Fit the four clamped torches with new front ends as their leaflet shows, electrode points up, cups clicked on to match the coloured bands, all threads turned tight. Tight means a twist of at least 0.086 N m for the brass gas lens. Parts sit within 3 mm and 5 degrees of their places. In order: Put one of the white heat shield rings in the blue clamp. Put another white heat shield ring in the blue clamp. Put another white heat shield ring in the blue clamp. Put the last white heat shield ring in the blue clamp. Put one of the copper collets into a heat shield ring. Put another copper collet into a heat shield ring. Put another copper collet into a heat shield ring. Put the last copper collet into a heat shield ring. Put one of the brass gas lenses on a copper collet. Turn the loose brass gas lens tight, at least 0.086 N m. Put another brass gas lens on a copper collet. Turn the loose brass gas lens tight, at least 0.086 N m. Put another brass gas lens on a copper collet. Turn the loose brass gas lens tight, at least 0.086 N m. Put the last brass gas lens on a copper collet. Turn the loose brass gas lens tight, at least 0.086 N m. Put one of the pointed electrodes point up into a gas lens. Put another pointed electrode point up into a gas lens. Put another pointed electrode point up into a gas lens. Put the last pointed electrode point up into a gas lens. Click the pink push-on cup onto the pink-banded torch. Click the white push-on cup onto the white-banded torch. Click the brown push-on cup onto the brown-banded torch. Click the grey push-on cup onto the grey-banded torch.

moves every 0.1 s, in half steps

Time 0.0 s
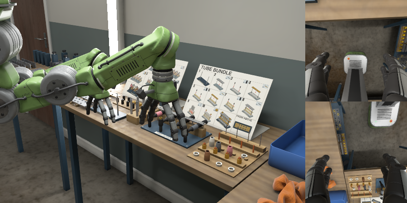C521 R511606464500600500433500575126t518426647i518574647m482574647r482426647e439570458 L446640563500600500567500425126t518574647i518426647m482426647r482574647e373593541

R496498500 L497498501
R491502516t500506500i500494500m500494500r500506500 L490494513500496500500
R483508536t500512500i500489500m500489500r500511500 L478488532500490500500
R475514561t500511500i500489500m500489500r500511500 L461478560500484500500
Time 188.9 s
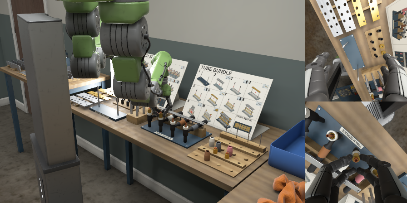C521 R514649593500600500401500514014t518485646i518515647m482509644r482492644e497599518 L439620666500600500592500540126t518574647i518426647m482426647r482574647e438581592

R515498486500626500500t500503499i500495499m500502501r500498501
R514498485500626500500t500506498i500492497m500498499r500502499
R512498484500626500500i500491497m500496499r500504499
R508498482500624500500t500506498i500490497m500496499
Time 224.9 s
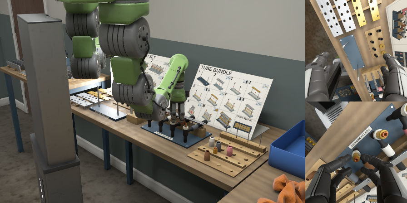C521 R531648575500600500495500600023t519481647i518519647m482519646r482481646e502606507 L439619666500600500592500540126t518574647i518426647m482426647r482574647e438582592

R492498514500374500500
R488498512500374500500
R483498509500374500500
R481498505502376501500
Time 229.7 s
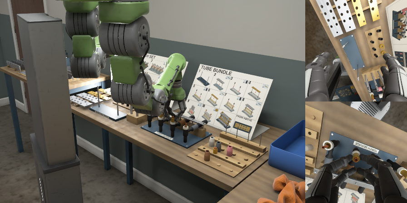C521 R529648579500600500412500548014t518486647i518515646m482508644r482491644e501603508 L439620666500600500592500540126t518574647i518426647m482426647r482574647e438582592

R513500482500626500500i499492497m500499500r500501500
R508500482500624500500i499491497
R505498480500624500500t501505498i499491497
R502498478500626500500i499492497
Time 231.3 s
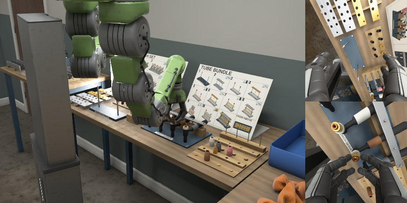C521 R528648571500600500596500529021t519482647i518519647m482511644r482489644e500611503 L439620666500600500592500540126t518574647i518426647m482426647r482574647e438582592

Rt500499500m500506502r500495502
Rm500506502r500494502
R499498497500492500500m500505502
R504498500500450500500r500496501
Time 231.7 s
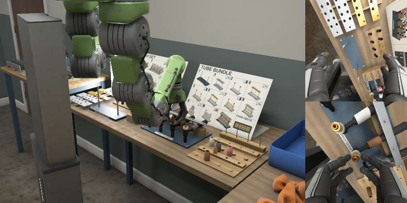C521 R528648571500600500595500531023t519481647i518519647m482517646r482483646e500611503 L439619666500600500592500540126t518574647i518426647m482426647r482574647e438582592

R511500504500406500500m500502501
R514500508500380500500
R512498512500376500500m500501500
R508498514500376500500
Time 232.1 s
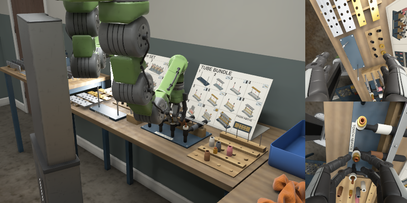C521 R530648573500600500548500588023t519481647i518519647m482519647r482481646e501608505 L439619666500600500592500540126t518574647i518426647m482426647r482574647e438582592

R504498516500374500500
R500498516500374500500
R495498516502374501500
R491498515502376501500
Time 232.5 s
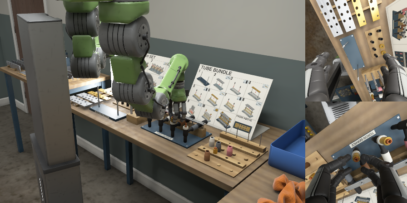C521 R531648577500600500462500593023t519481647i518519647m482519647r482481646e502605508 L439620666500600500592500540126t518574647i518426647m482426647r482574647e438582592

R488498512501376498500
R483498509501376498500
R481498505500376500500
R480498502500376500500
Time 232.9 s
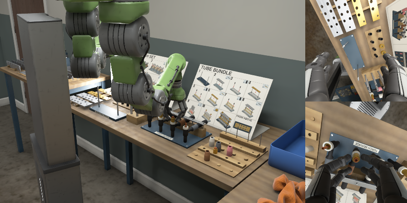C521 R528648579500600500405500530023t519481647i518519647m482519647r482481646e501603509 L439619666500600500592500540126t518574647i518426647m482426647r482574647e438582592

R480498498500374500500
R481498493500374500500
R481498489500376500500
R483500485500376500500
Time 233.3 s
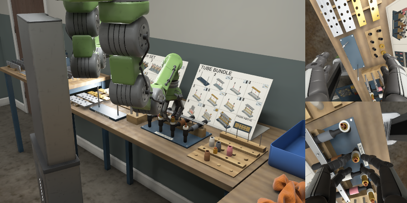C521 R524648579500600500416500445023t519481647i518519647m482519647r482481646e499601507 L439620666500600500592500540126t518574647i518426647m482426647r482574647e438582592

R487498483500374500500
R491498480500374500500
R494498478500376500500
R499500478500376500500
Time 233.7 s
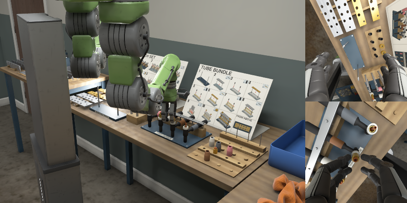C521 R522648576500600500478500402023t519481647i518519647m482519647r482481646e497599503 L439619666500600500592500540126t518574647i518426647m482426647r482574647e438582592

R503500479500374500500
R507498481500374500500
R510498483500376500500
R514500485500376500500
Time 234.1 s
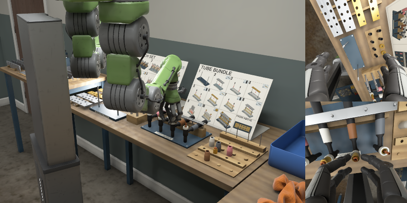C521 R523648572500600500562500421023t519481647i518519647m482519647r482481646e497597500 L439619666500600500592500540126t518574647i518426647m482426647r482574647e438582592

R515500486500376500500
R517498491500374500500
R516498496500382500500t500503500i500497500m500497500r500502500
R512498500500424500500t500505500i500495500m500495500r500504500
